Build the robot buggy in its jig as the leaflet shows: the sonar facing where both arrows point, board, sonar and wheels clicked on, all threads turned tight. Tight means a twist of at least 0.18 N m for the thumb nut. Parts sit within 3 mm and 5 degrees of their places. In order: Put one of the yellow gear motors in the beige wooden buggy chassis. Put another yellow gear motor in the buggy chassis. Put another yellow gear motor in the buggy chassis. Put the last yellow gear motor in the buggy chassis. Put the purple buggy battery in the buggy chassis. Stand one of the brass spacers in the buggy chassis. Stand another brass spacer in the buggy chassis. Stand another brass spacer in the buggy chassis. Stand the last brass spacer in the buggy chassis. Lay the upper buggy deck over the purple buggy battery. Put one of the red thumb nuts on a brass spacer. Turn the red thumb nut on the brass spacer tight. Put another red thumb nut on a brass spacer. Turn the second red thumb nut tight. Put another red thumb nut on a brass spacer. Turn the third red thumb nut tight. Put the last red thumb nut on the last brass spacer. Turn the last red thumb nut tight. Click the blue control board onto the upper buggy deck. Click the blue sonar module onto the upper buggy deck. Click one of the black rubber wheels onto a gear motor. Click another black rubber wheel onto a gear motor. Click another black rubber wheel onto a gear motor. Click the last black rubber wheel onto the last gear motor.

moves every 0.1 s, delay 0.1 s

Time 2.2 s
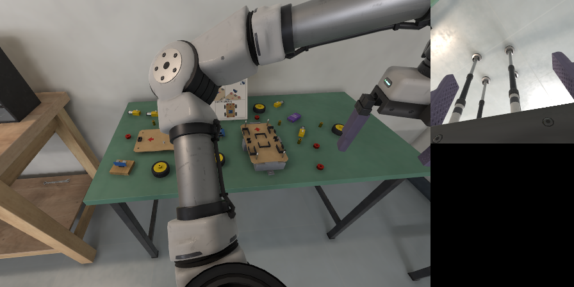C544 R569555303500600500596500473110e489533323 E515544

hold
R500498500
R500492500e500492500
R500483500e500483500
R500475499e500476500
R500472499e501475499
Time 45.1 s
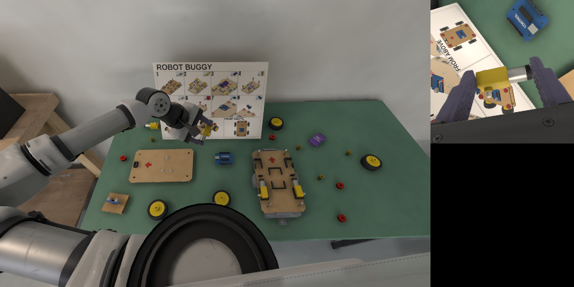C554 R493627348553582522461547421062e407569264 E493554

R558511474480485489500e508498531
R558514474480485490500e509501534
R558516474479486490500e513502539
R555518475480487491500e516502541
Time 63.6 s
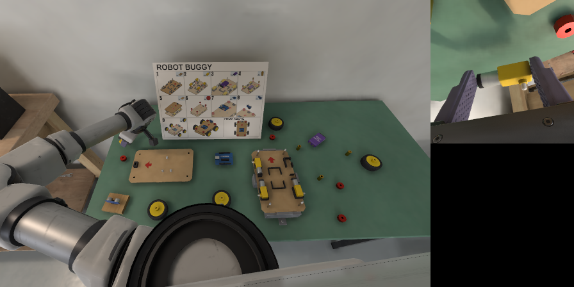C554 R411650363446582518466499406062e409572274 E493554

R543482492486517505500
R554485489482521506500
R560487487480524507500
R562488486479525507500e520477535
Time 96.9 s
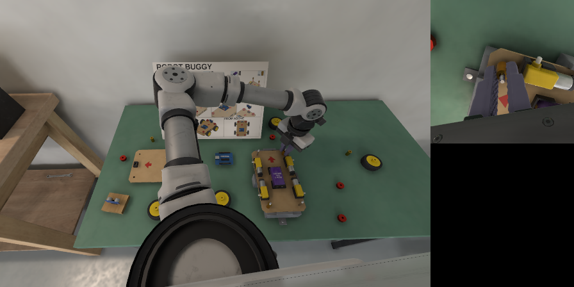C554 R563647344500600500554500416012e475571337 E493554

hold
hold
R500499500
R500495500
R500488500
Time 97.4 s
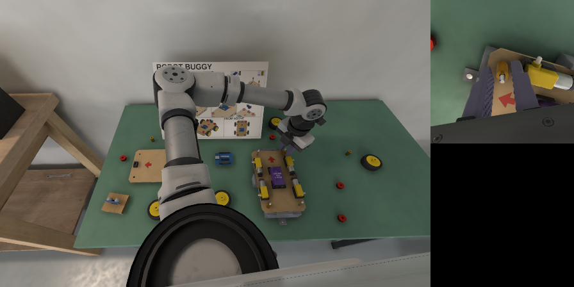C554 R563647344500600500554500416022e475571337 E493554

R501477500
R504470500
R513469501500498500500
R525474502500497500500
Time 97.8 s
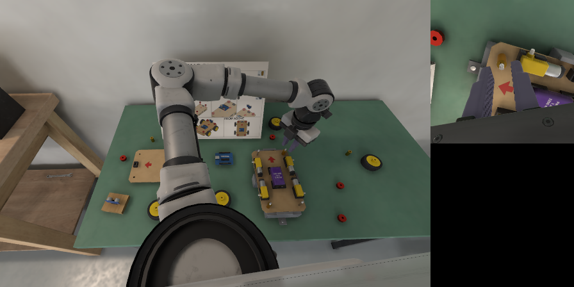C554 R564637344500600500555500416022e475567336 E493554

R540480503500495500500
R552486504500494500500
R559493505501493500500
R562498505501493500500
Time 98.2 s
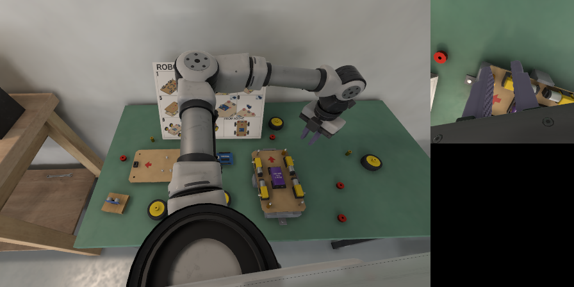C554 R581630346500600500560500420022e488563338 E493554

R562504505500493500500
R563508505500493499500
R563515505501493499500
R562519505501493499500
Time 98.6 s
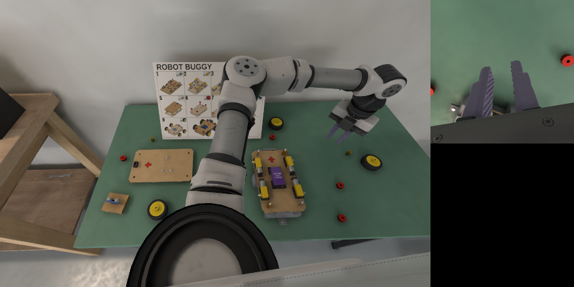C554 R605632347500600499568500427022e513566337 E493554

R557523504501494500500
R550523505501495499500
R536519504501496499500
R523513503501497499500
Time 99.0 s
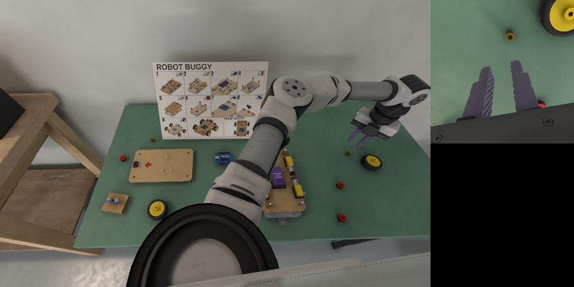C554 R627640349500600499574500432022e537573329 E493554

R510506502
R504503501
hold
hold
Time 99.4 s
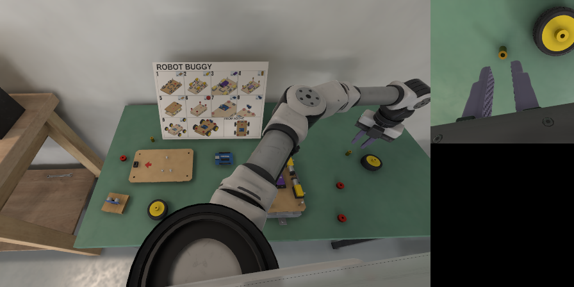C554 R631643349500600500575500434022e544575325 E493554

hold
R500504500500500500503
R500509500
R500518500
R499524500
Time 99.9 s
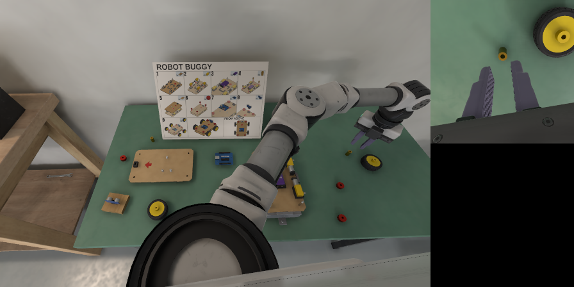C554 R631644349500600500575500434022e545576325 E493554

R499527499
R500524500
R500517500
R500510500
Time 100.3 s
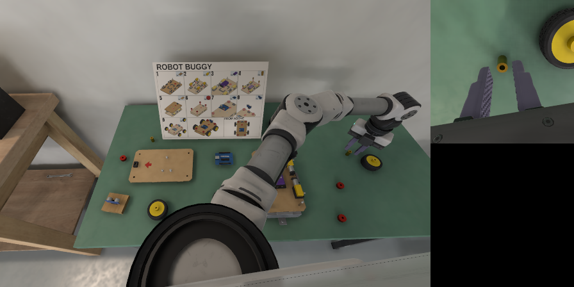C554 R631654349500600500575500434025e545581325 E493554

hold
hold
hold
hold
hold
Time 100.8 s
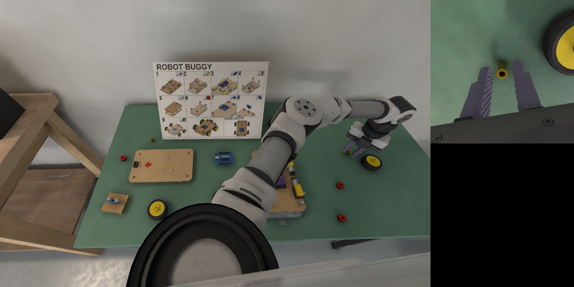C554 R631656349500600500575500434025e545583325 E493554

R500500500500500500475
hold
hold
hold
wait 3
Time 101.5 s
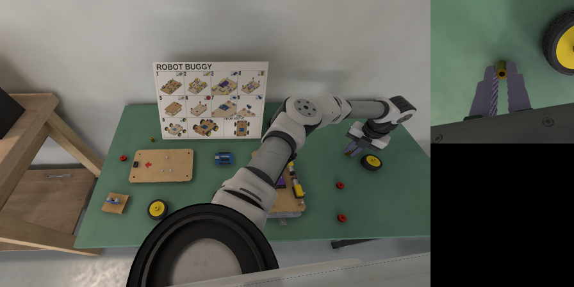C554 R631656349500600500575500434012e545583325 E493554

hold
R500497500
R500493500
R499484500
R497475500
R490469500500499500500
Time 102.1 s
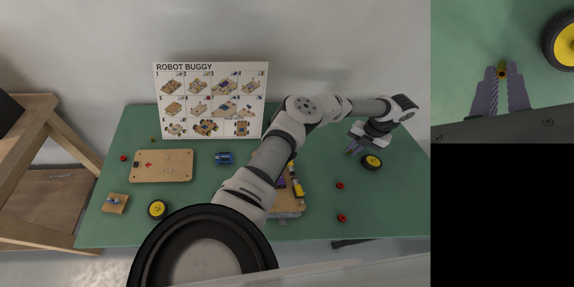C554 R631654349500600500575500434012e545581325 E493554

R479470499500498500500
R464474498500497500500
R451476497499496501500
R443478496499496501500
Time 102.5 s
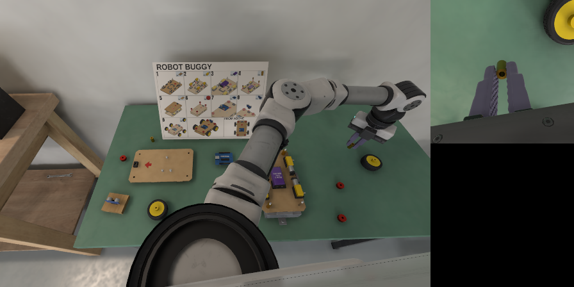C554 R623642349501600501576500435012e535574331 E493554

R439480495499495501500
R438484495499495500500
R437486496499495500500
R437489496499495501500
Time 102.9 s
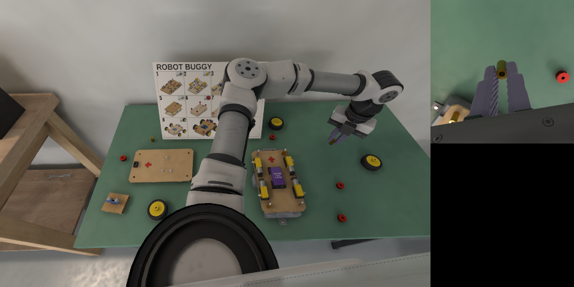C554 R600634347501600501580500440012e510566338 E493554

R437492496499495501500
R438496495499495501500
R438498496499495500500
R438501496499495500500
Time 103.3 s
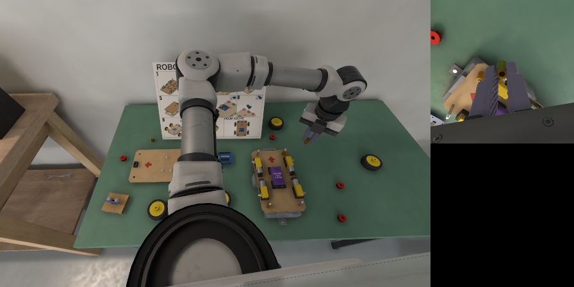C554 R575630345500600501584500446012e486562338 E493554

R437504496499495501500
R441507495499495501500
R447509496499496501500
R458509497499497500500
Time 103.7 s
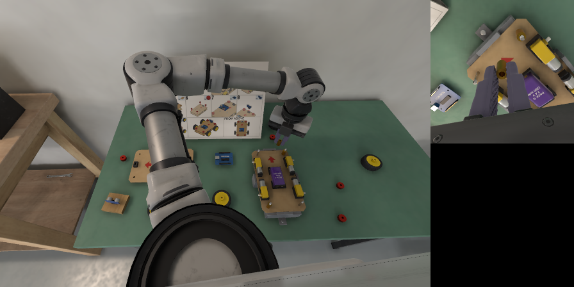C554 R551631344500600501588500452012e462561331 E493554

R471506499500498500500
R485503499
R494501500
hold
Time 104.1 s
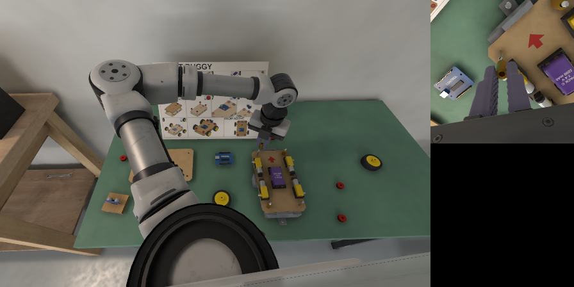C554 R538634343500600500589500454012e451561326 E493554

R500500500
hold
hold
R500502500
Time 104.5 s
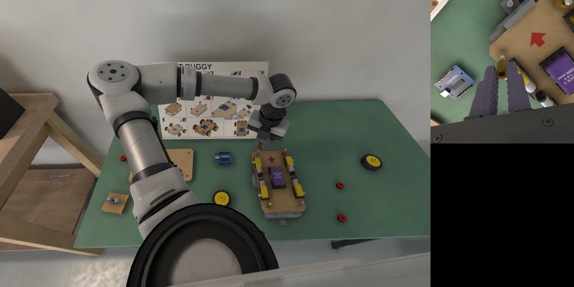C554 R538634343500600500589500454012e450561326 E493554

R500505500
R500508500500500499500
R500509500
R500509500
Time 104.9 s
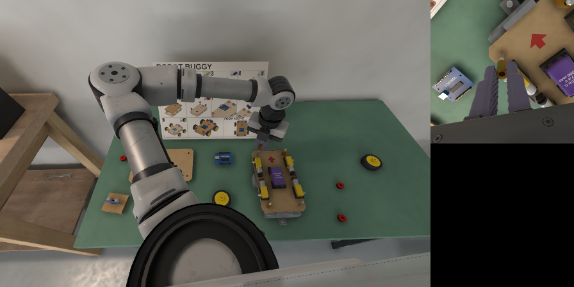C554 R538636343501600500589499454012e450562326 E493554

R500507500
R500505500
R500504500
hold
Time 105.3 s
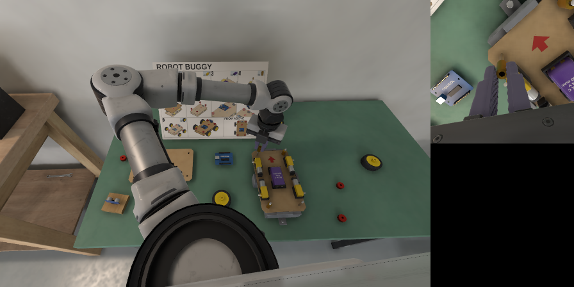C554 R538639343501600500589499454012e450564326 E493554

hold
hold
R500503500
R500507500
R500513500
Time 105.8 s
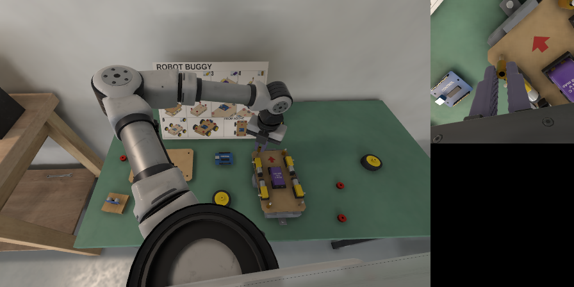C554 R538640343501600500589499454012e450564326 E493554

R500517500
R500515500
R499511500
hold
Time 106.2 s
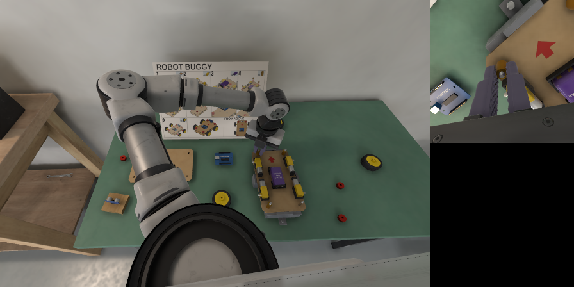C554 R538645343501600500589499454012e451567327 E493554

hold
hold
R500501500500500500510
hold
hold
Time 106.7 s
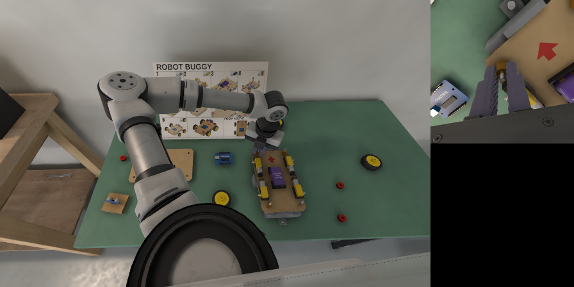C554 R538647343501600500589499455012e451568327 E493554

hold
R500497500
R500491500
R500482501
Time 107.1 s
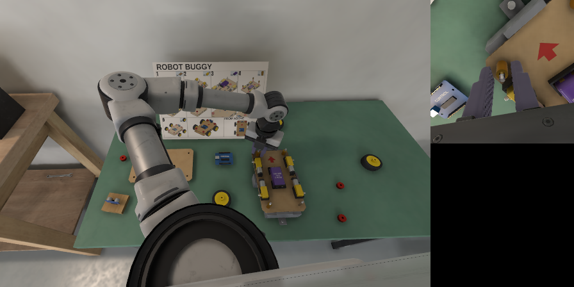C554 R538647343501600500589499455022e451568327 E493554

R499473501
R492470502500499500500
R482472504500497500500
R468479507500495500500
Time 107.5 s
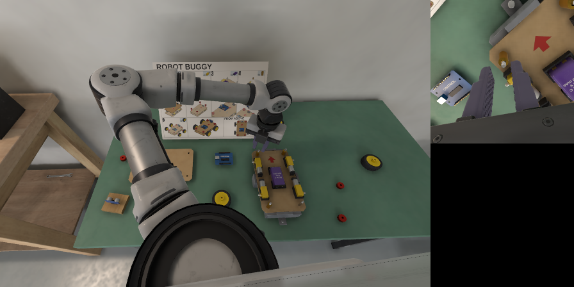C554 R537637343501600501589499455022e449563325 E493554

R455485510500493500500
R445490512499492500500
R439492514499491501500
R437495514500491501500
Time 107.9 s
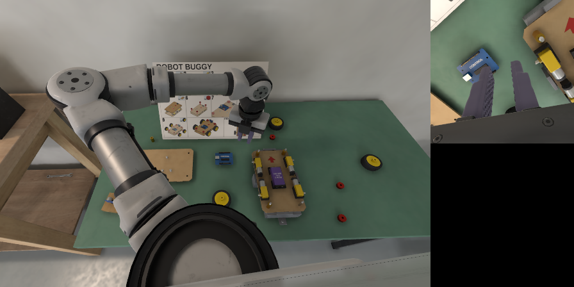C554 R520630347501600501593499463022e436559315 E493554

R437497514500491501500
R437500514500491500500
R437502514500491500500
R437505514500491501500
